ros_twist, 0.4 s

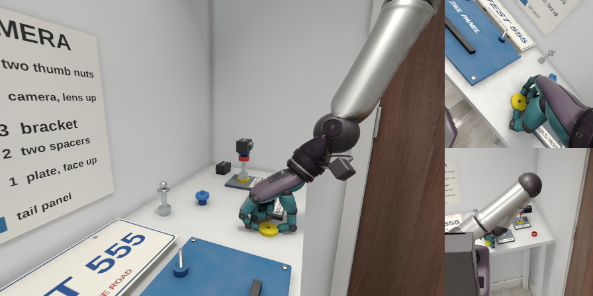R 381 -90 -3, 0 0 -100, 87 50 0, 21, tips 16 22 106, 17 71 107, 6 44 68, -10 40 60, -21 40 54. Base. Camera 241 272 259, 56 -80 -22, -82 -58 1

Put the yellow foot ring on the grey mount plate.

twist: {linear: {x: 0.038, y: -0.065, z: 0.082}, angular: {x: 0.00, y: 0.00, z: -0.19}}
gripper: {position: 0.018}
thumb: {thumb_x: 0.000, thumb_y: -0.004, thumb_z: 0.001}
index: {index_x: -0.002, index_y: 0.003, index_z: 0.002}
middle: {middle_x: 0.000, middle_y: 0.000, middle_z: -0.006}
ring: {ring_x: 0.000, ring_y: 0.004, ring_z: -0.005}
little: {little_x: -0.002, little_y: 0.002, little_z: -0.005}
cmd_vel: {linear: {x: 0.000, y: 0.000}, angular: {z: 0.000}}
